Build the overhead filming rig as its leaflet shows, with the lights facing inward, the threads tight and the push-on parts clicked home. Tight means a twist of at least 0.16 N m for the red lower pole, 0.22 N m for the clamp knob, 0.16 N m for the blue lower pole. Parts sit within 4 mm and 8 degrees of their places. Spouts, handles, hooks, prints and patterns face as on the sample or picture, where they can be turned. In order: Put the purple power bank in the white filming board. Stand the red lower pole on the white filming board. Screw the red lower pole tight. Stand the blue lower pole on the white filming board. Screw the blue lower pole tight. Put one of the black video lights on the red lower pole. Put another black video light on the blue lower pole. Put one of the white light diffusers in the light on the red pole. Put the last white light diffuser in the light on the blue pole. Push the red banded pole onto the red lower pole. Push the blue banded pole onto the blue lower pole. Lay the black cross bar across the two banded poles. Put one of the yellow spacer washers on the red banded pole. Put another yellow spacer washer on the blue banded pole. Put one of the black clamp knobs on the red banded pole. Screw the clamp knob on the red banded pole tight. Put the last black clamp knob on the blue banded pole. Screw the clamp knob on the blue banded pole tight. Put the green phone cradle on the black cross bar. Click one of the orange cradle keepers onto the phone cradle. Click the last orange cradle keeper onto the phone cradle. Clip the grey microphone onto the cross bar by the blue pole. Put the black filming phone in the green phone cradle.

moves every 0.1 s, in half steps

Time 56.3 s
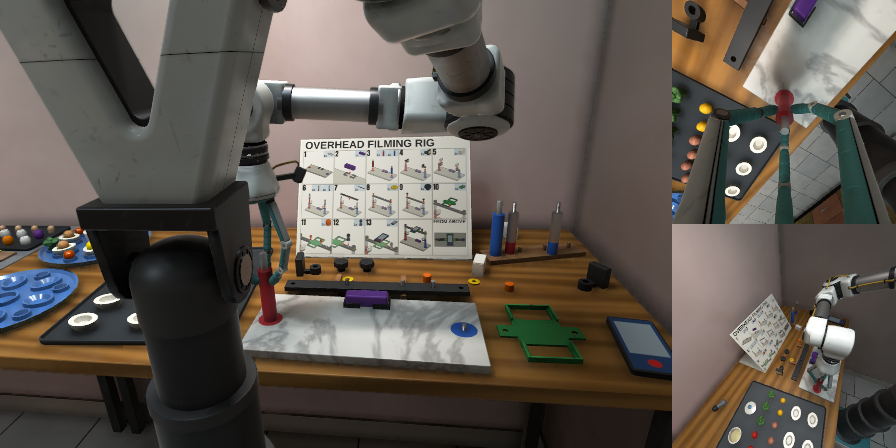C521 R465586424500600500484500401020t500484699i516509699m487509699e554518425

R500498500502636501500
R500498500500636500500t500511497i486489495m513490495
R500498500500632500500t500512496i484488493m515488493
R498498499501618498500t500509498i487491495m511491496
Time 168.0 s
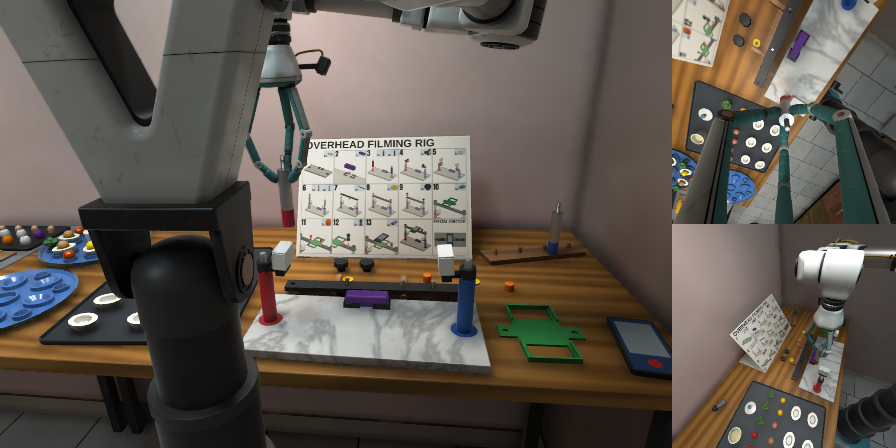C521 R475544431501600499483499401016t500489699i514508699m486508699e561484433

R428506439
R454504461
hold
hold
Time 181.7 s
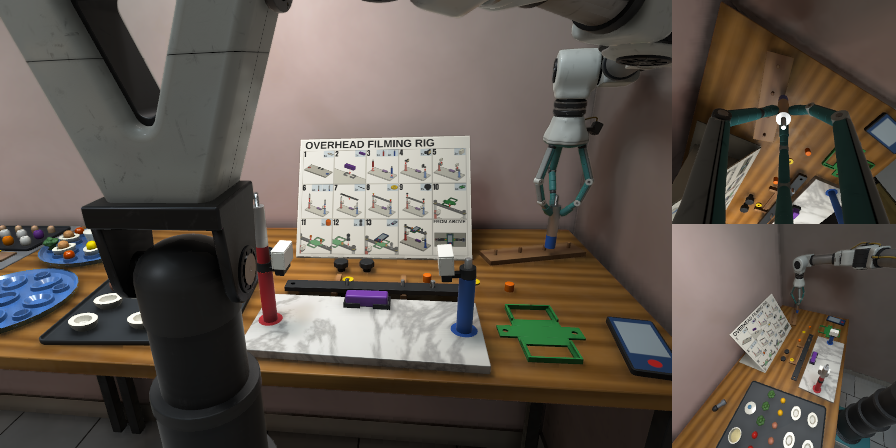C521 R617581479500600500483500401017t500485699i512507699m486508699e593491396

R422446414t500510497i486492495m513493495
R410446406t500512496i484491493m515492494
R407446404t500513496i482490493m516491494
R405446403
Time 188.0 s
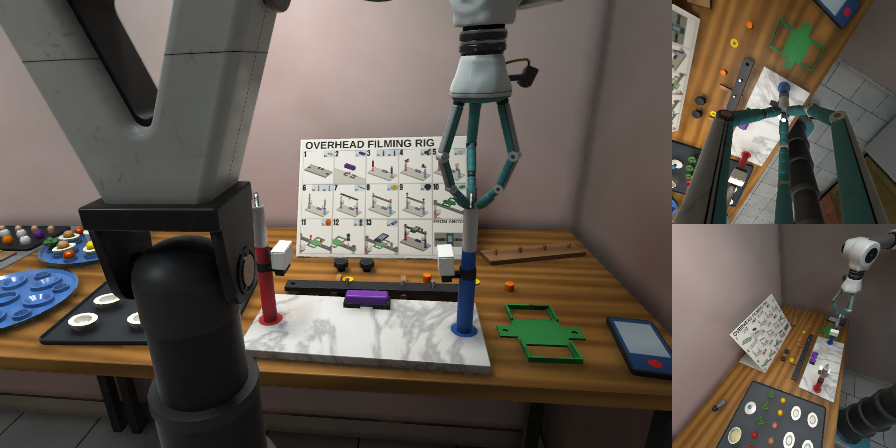C521 R550551410500600500483500401010t500488699i510506699m490506699e605471342

R496508499t500503500i498499500m502499500
R496512499t500508498i491495497m509495497
R497518498t500516494i479487490m521488490
R497526498t500523490i469481482m530481483
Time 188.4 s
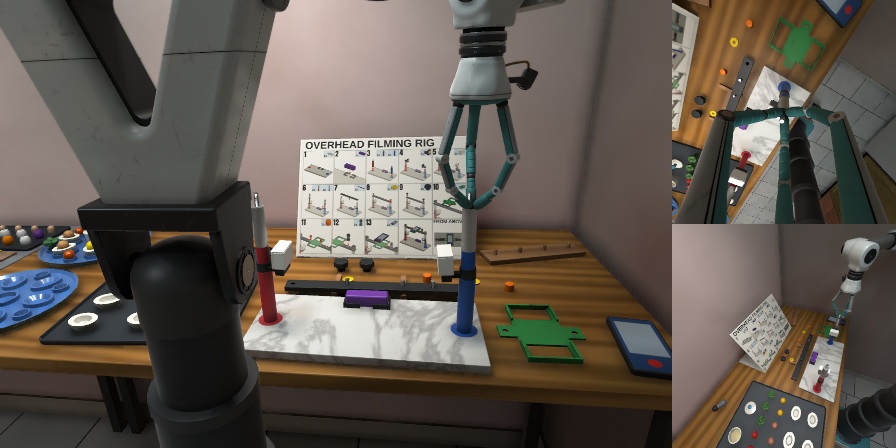C521 R549552410500600500483500401004t500492697i507505698m493505697e605471342

R497530498i470482483m529482484
R496532499i470482484m528482485
R496534499
R496536499
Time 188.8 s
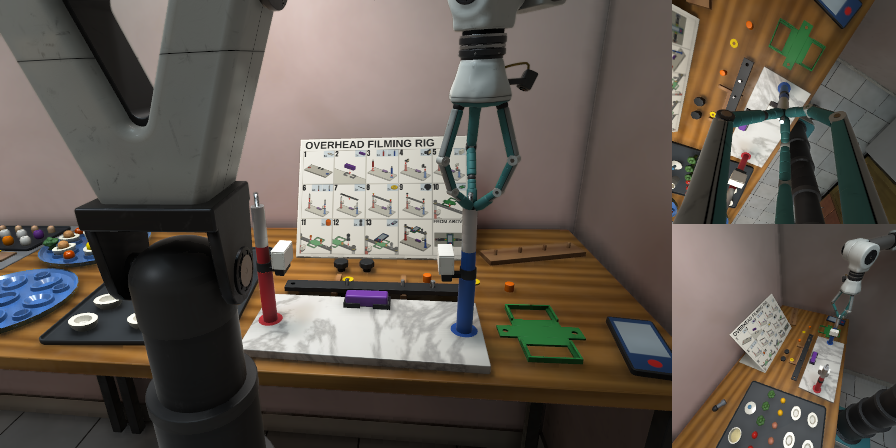C521 R550552410501600501483501401003t500492696i507505697m494505696e605471342

hold
hold
R496526499t500518493i474484487m524484489
R496516499t500513496i481488492m516488493
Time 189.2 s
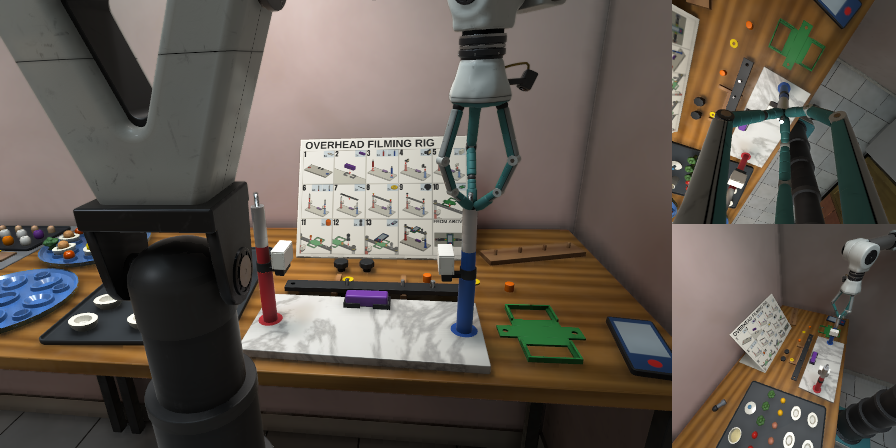C521 R550552410501600501483501401003t500492696i507505697m494505696e605471342

R496508499t500509498i486491495m511492496
R496500499t500506499i490494497m508494498
R496496499t500504500i493495498m505495499
R494492501t500502500i495497498m503496499
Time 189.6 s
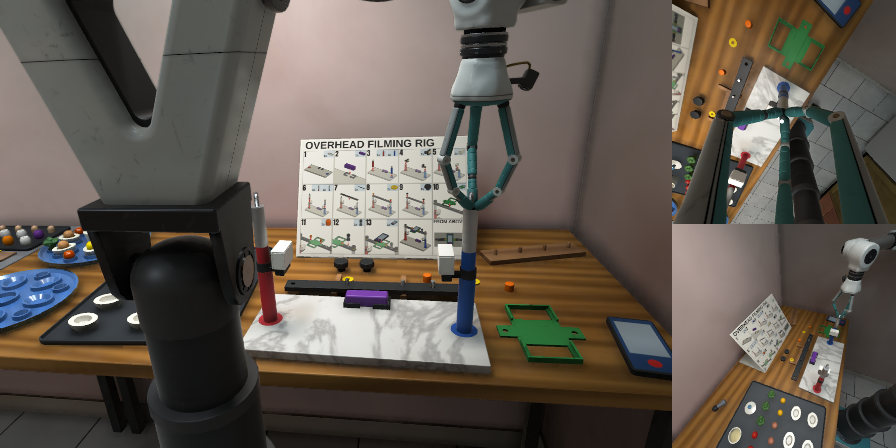C521 R550552409500600500483500401004t500491698i507504698m493505697e605471342

R494488501t500502500i496498498m502497499
R494486501t500501501i498499500m501498500
Rt500501500i501500501
hold
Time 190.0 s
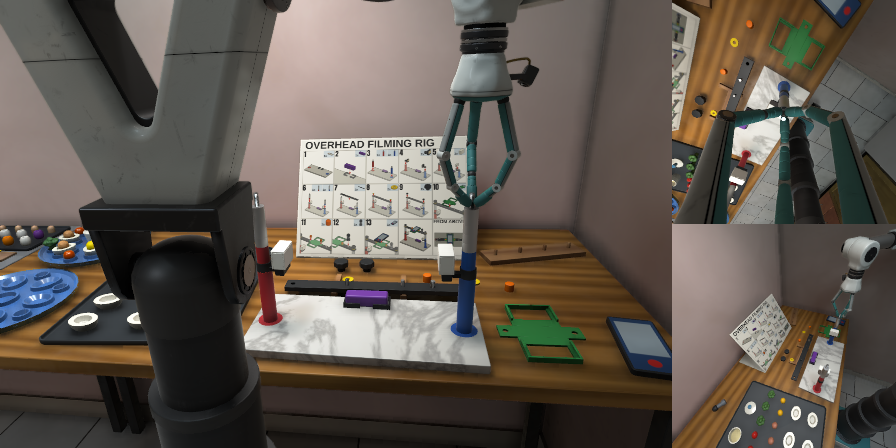C521 R550550410500600500483500401005t500491698i508504699m492506698e605471342

Rt500502499i497499499m503497499
R497496498t500501500
Rm502498499
Ri497498499
Ri499499500m501499500
R496496499t500500499i500501500m500501500
R496488499t500499500i501501500m499501500
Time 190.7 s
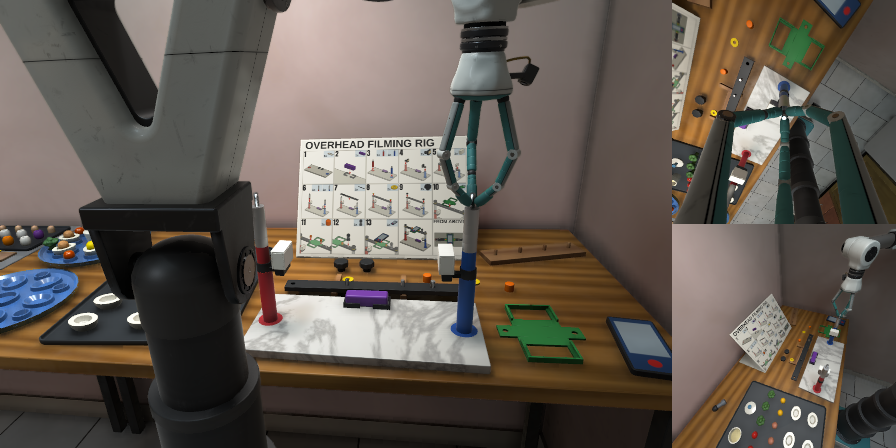C521 R550550410500600500483500401006t500491698i508505699m492506699e605471342

R496476499t500498500i501501500m498501500
R497466510t500497501i502501500m498501500
R498464533t500497500i502501500m497501500
R498472563t500491500i508504500m492504500
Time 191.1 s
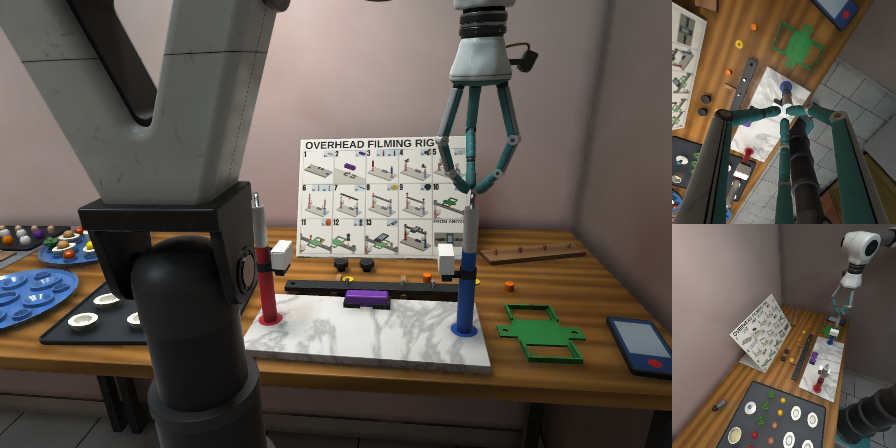C521 R550545413500600500483500401013t500487699i511507699m489507699e605471344

R498484590t500488501i511506500m489505501
R498492593m491504501
R497496578t500495500i505503500
R499498549t500498500m498501500
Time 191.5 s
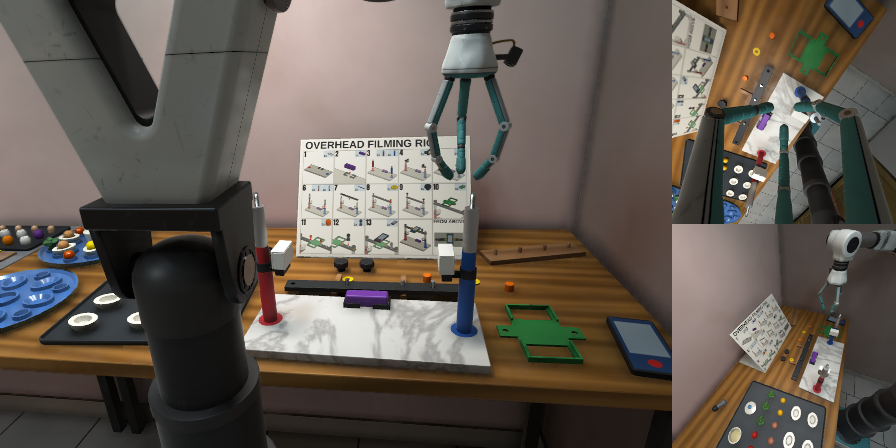C521 R550544428499600499483499401036t500475699i521512699m479512700e605477358

R498498523
hold
hold
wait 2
B500501500
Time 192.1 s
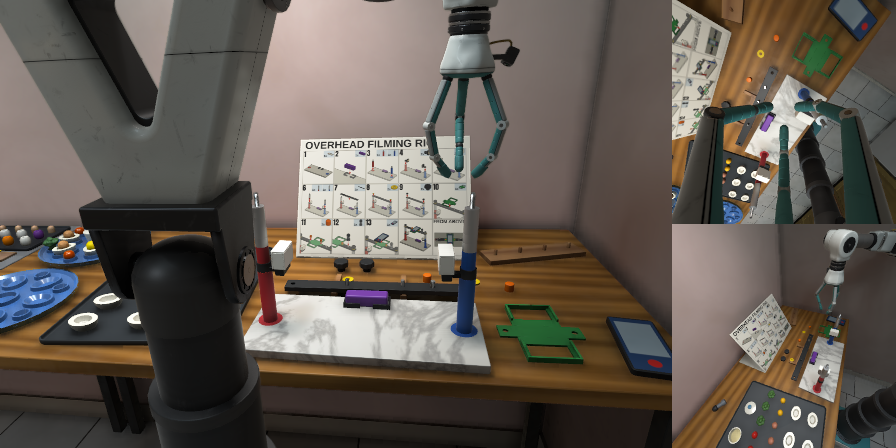C521 R550544430500600500483500401038t500474700i522513699m479513699e605478361

B499509500
B496523500
B494538500
B492549500
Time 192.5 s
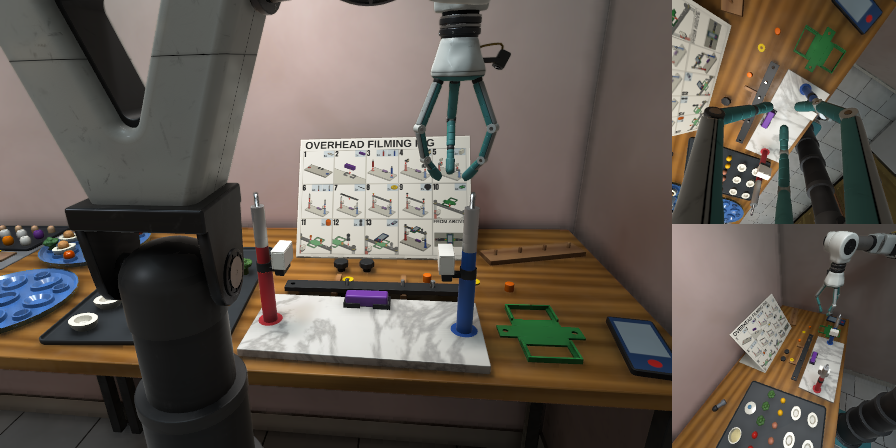C521 R544545429499600500483500401038t500474700i522513699m479513699e596478362

B492554500
B492552500
B493544500
B494531500
